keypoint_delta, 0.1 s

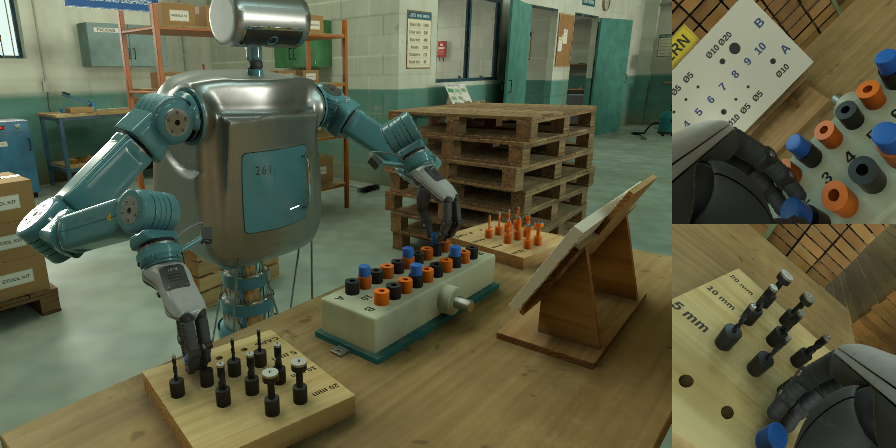R -216 391 675, 0 100 0, 52 0 -85, 27, tips 15 26 124, 24 68 125, 6 68 125. L 197 318 1015, 0 100 0, -72 0 69, 11, tips 15 -34 123, 24 -60 125, 6 -60 125. Base. Camera 1238, -1 28 96, 100 2 0

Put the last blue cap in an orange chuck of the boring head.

R499499499505500494496500507t500504500i500496500m500495499 L500512500508500492492500508t504472488i496516494m499514493 B500500500
